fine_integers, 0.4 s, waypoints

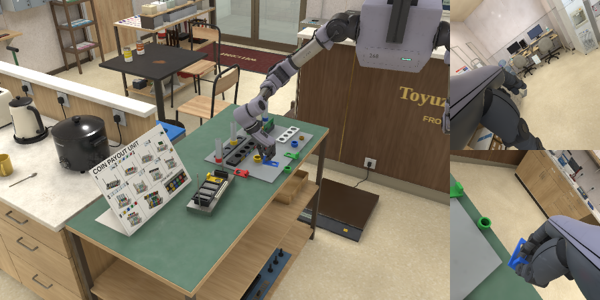R 354 -428 138, 10 -3 -99, -16 99 -4, 4, tips 15 37 123, 21 56 125, 5 56 125, -12 42 56, -28 40 51. L 470 293 367, 34 -3 -94, -94 -3 -33, 96, tips 15 12 123, 26 -105 124, 5 -106 125, -16 -106 122, -40 -102 103. Base. Camera 1772 20 1116, -77 -35 -53, -40 92 -3
35374,-42796,13792,-2477,30300,-560,403,1509,3685,12345,2121,5599,12529,500,5577,12473,-1169,4200,5614,-2766,3974,5092,47043,29342,36699,-20721,20310,-3939,9600,1502,1198,12309,2592,-10543,12444,500,-10620,12530,-1612,-10633,12168,-3972,-10202,10318,0,0,0

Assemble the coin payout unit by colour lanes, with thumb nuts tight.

35381,-42802,13782,-2474,30301,-546,0,1868,6324,11140,2016,4056,11886,500,4318,11836,-1165,4262,5547,-2758,4042,5119,47043,29348,36702,-20720,20307,-3937,9600,1500,1194,12310,2592,-10540,12445,500,-10616,12531,-1612,-10633,12168,-3972,-10201,10319,2906,-1845,-177
